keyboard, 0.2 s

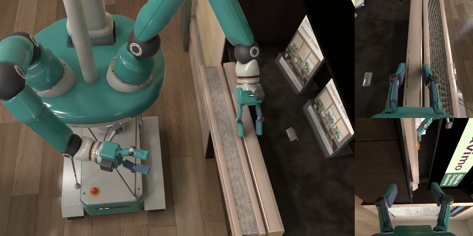R -64 1045 545, 97 0 -23, 0 -100 0, 80. L 241 1013 640, 9 71 -70, -99 0 -13, 41. Camera 2004, 2 83 56, 100 -2 0

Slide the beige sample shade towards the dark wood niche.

L> d37 f3 w14 q4 x10
